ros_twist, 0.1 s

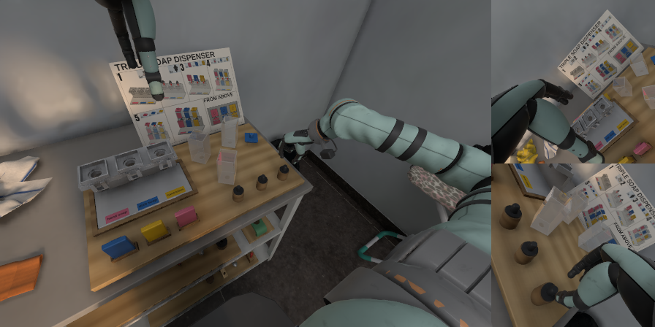R 401 -388 953, -1 0 -100, 91 42 0, 15, tips 12 20 105, 13 58 106, 5 36 63. L 399 -72 1257, 0 0 -100, -100 0 0, 81, tips 13 10 103, 18 -89 104, 3 -90 105. Base. Head -31 41. Camera 128 -46 1369, 55 -38 -74, -51 -86 6

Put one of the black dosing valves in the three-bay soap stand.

right_twist: {linear: {x: 0.009, y: -0.006, z: -0.081}, angular: {x: -0.03, y: -0.07, z: 0.00}}
right_gripper: {position: 0.014}
right_thumb: {thumb_x: 0.000, thumb_y: 0.000, thumb_z: 0.000}
right_index: {index_x: 0.000, index_y: 0.000, index_z: 0.000}
right_middle: {middle_x: 0.000, middle_y: 0.000, middle_z: 0.000}
left_twist: {linear: {x: 0.000, y: 0.000, z: 0.000}, angular: {x: 0.00, y: 0.00, z: 0.00}}
left_gripper: {position: 0.081}
left_thumb: {thumb_x: 0.000, thumb_y: 0.000, thumb_z: 0.000}
left_index: {index_x: 0.000, index_y: 0.000, index_z: 0.000}
left_middle: {middle_x: 0.000, middle_y: 0.000, middle_z: 0.000}
cmd_vel: {linear: {x: 0.000, y: 0.000}, angular: {z: 0.00}}
head: {pan: 0.00, tilt: 0.00}
